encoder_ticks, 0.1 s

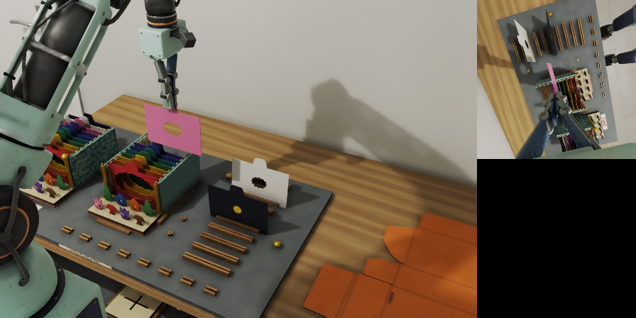R joints 12 41 37 78 -25 70 118, 592 106 1098, -1 -1 -100, -100 1 1, 1. Torso joints 446. Base. Camera -228 -503 1620, 73 38 -56, 46 -89 0
2184,2516,2469,2934,1761,2840,3386,1,446,0,0,2048

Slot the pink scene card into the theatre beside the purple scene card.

2112,2568,2454,2832,1755,2877,3407,0,446,0,0,2048
